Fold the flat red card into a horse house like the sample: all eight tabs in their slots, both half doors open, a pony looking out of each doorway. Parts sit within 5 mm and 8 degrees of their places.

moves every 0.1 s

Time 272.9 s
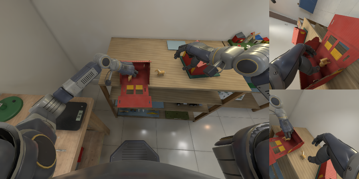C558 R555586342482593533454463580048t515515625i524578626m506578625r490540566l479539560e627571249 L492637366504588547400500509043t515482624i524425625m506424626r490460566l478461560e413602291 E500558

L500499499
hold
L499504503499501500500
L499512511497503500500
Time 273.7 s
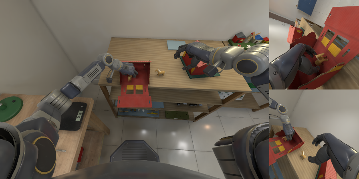C558 R555586342482593533454463580048t515515625i524578626m506578625r490540566l479539560e627571249 L492648373505591542401499513043t515482624i524425625m506424626r490460566l478461560e418601296 E500558

L501514506
L500511505
L500508502
hold
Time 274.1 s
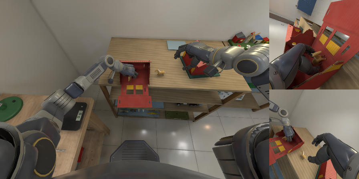C558 R555586342482593533454463580048t515515625i524578626m506578625r490540566l479539560e627571249 L493652376506590542401500514043t515482624i524425625m506424626r490460566l478461560e422602297 E500558

hold
hold
L499499499t500495500i499505500m500506499
hold
Lt500495500i500505500m500506500
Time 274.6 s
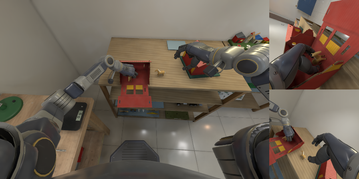C558 R555586342482593533454462580048t515515625i524578626m506578625r490540566l479539560e627571249 L493652376506590542401500514035t515479624i524428625m506429625r490460566l478461560e422602297 E500558

Lt500496500i500504500m500505500
Lt500496500i500504500m500505500
Lt500496500i500504500m500505500
Lt500495500i500504500m500505500
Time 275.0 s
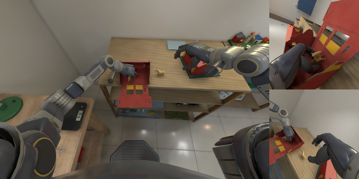C558 R555586342482593533454463580048t515515625i524578626m506578625r490540566l479539560e627571249 L493652376506590542401500514025t515474624i524434625m506435625r490460566l478461560e422602297 E500558

Lt500495500i500504500m500505500
Lt501500500i500504500m500501500
Lt500499499i500501500m500501499
Lt500493498i500501499m500503498l501500499
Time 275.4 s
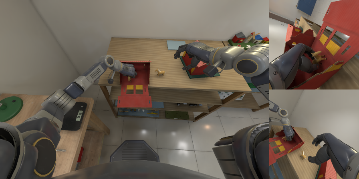C558 R555586342482593533454462580048t515515625i524578626m506578625r490540566l479539560e627571249 L493652376506590542401500514021t515473624i524437625m506437625r490460566l478461560e422602297 E500558

Lt501488497i499502499m500505498r500500497l501499498
Lt501487497i499505499m500506498l501500497
Li499505499r500500497l501500497
Lr500500497l501500497
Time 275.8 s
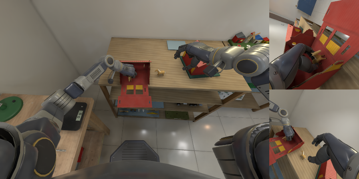C558 R555586342482593533454462580048t515515625i524578626m506578625r490540566l479539560e627571249 L493652376506590542401500514019t515471624i523436625m506438625r490460562l479461556e422602297 E500558

Lr500500497
Lr500500497l500500498
hold
Lr500499497l500499498
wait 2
Lr500499499l500499499
hold
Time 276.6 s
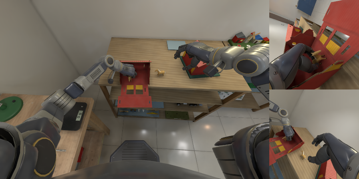C558 R555586342482593533454462580048t515515625i524578626m506578625r490540566l479539560e627571249 L493652376506590542401500514019t515471624i523436625m506438625r490459557l478459552e422602297 E500558

hold
L499498499r500499499l500499499
L499497499500499500500
L500497499500495500500
L500498498500491499500t500489497r499499499
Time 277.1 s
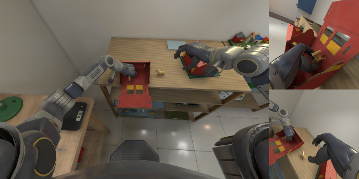C558 R555586342482593533454463580048t515515625i524578626m506578625r490540566l479539560e627571249 L493652376504590542401500511019t515471624i523436625m506438625r490458556l478458551e421602297 E500558

L500499497500489499500e495501496
L500500497500489500500
hold
L499502499500498500500
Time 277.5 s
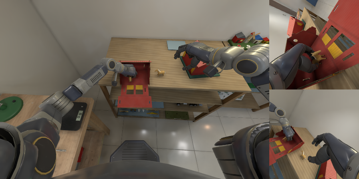C558 R555586342482593533454462580048t515515625i524578626m506578625r490540566l479539560e627571249 L493652375499591542400500497019t515471624i523436625m506438625r490457556l478458551e420603295 E500558

hold
hold
hold
Lt500495499i500503499m500503499
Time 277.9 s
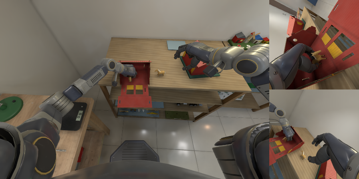C558 R555586342482593533454463580048t515515625i524578626m506578625r490540566l479539560e627571249 L493652375498591542400500496019t515471624i523436625m506438625r490457556l478458551e420603295 E500558

Lt501500500i500501500m500501500
Lt500501500i500498500m500498500
Lt500502500i500497500m500497500
Lt500503500i500496500m500496500
